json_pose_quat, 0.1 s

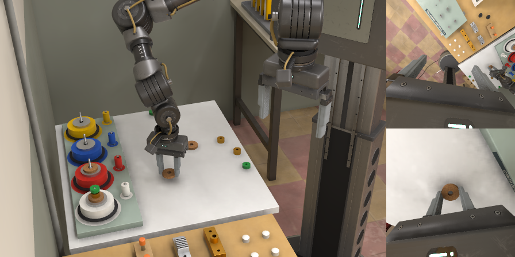R 423 -328 30, 0 0 -100, 35 -94 0, 38. L 603 142 467, 0 0 -100, 0 -100 0, 110. Base. Camera 1431 542 1041, -66 -51 -54, -60 80 -3
{"right": {"position": [0.423, -0.328, 0.030], "rotation": [0.000, 0.984, 0.177, -0.001], "gripper": 0.038}, "left": {"position": [0.603, 0.142, 0.467], "rotation": [0.000, 1.000, 0.000, 0.000], "gripper": 0.110}, "base": [0.000, 0.000, 0.000]}

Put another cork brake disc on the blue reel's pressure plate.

{"right": {"position": [0.429, -0.352, 0.062], "rotation": [0.000, 0.984, 0.177, -0.002], "gripper": 0.033}, "left": {"position": [0.603, 0.142, 0.468]}}
